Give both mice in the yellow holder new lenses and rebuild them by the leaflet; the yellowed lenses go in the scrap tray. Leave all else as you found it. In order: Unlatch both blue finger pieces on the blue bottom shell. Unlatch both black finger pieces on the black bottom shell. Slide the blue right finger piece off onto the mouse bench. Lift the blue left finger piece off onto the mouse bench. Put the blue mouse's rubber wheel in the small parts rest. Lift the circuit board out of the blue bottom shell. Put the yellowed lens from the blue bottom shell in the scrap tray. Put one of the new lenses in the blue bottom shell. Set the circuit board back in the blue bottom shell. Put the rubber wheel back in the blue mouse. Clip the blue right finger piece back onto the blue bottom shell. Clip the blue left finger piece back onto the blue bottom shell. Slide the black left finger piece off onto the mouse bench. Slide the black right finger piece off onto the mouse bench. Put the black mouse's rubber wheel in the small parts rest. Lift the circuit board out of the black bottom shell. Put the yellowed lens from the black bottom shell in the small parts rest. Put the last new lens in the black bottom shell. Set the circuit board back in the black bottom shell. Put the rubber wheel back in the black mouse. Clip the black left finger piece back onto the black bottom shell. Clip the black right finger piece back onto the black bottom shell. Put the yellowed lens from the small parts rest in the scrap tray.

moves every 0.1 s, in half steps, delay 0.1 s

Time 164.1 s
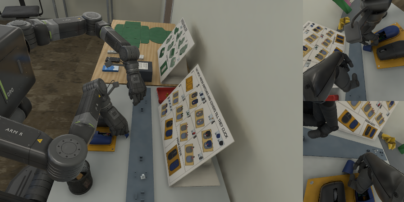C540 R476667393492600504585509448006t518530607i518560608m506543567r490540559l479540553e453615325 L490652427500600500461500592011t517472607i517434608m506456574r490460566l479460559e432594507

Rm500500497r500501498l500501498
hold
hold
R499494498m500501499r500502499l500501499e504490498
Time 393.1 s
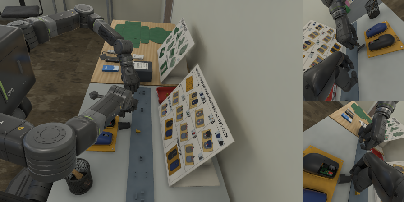C540 R481657409500600500515500599000t521544580i517548625m506544574r490540567l478539560e455590313 L483652441500600499461501592000t518464606i519442608m506456574r490460566l479460559e420589517

hold
Rt500500502i500503501
Rt499499516i498517504
Rt497483537i498531504
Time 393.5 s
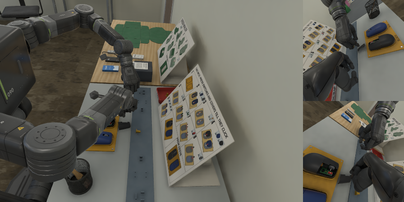C540 R481657409500600500515500599000t521544582i517550625m506544574r490540567l478539560e455590313 L483652442500600499461501592000t518464606i519442608m506456574r490460566l479460559e420589517

Rt495455540i498548499l501500500
Rt496449525i500537497
hold
Rt499483498i500511497
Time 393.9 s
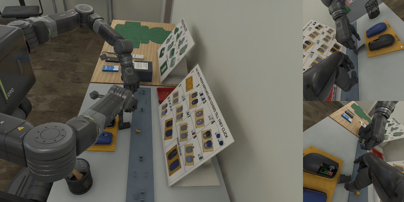C540 R481657409500600500515500599062t516494625i515599626m506544574r490540567l478539560e455590313 L483652442500600499461501592000t518464606i519442608m506456574r490460566l479460559e420589517

Rt500493498
hold
Rt500498500
hold
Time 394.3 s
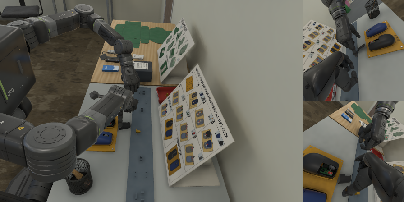C540 R481657409500600500515500599072t515487623i515605624m506544574r490540567l478539560e455590313 L483652442500600499461501592000t518464606i519442608m506456574r490460566l479460559e420589517

R496498497500504500500t500511502i500495502 L506498499
R496500497500512500500t500512502i500490502 L522498500
R496502497501522502500t500514501i500489501 L542498498
R495504496499532503500i500488497 L558498499
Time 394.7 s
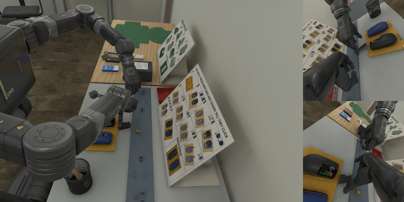C540 R481657409500600500520500598059t515497624i515597626m506544574r490540567l478539560e455590313 L486652442500600499461501592000t518464606i519442608m506456574r490460566l479460559e421589516

R493506495500538504500t500505500i500490492 L560498498
R493506495502540504500i501488484e499480503 L549496499
R491506496502540504500t500500497i501489486 L531496499
R492504497502540504500t500504493i501490491
